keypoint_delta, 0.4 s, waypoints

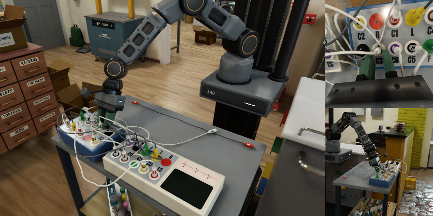R -201 453 636, -24 89 -39, -85 1 53, 21. Base. Camera 1372, 0 53 85, 100 -1 0

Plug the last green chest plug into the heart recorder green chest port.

R517368498536524563536524565 B500500500
